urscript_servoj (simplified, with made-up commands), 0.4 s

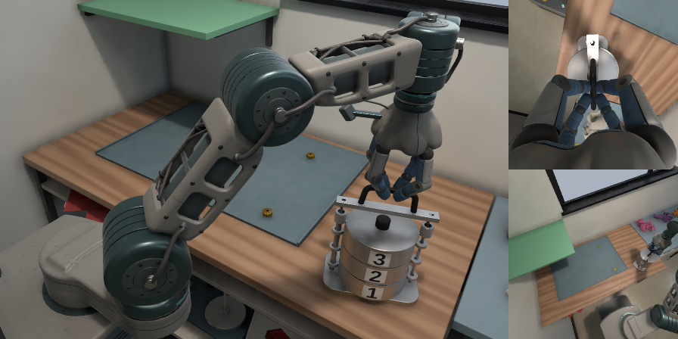R joints 91 -52 31 59 -48 90 34, 426 -390 231, 0 0 -100, 90 -43 0, 15, tips 0 -17 156, 17 0 156, 0 18 156, -17 0 156. Torso joints 584. Base. Camera -223 -524 667, 70 46 -55, 56 -83 2
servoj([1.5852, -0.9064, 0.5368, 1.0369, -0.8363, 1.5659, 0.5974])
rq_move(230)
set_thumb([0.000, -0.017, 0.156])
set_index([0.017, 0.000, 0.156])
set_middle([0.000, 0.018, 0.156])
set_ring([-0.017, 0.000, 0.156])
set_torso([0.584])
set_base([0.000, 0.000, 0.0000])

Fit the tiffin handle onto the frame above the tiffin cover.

servoj([1.6878, -1.0283, 0.6348, 0.9389, -0.8790, 1.5679, 0.6612])
rq_move(255)
set_thumb([0.000, -0.006, 0.151])
set_index([-0.002, 0.000, 0.146])
set_middle([0.000, -0.001, 0.146])
set_ring([0.001, 0.000, 0.146])
set_base([0.000, 0.000, -0.0001])
